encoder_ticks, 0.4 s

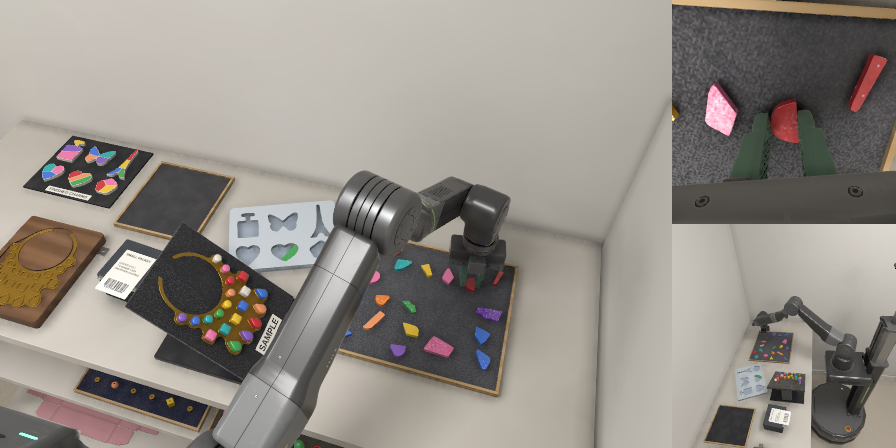R joints 18 67 50 0 63 -26, 683 -274 25, 0 0 -100, 13 -99 0, 21. Torso joints 509. Base. Camera -178 -249 1084, 65 21 -73, 29 -96 -2
2254,2806,2616,2046,2768,1757,21,509,0,0,2048

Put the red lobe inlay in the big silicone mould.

2243,2778,2629,2047,2784,1776,16,509,0,0,2048
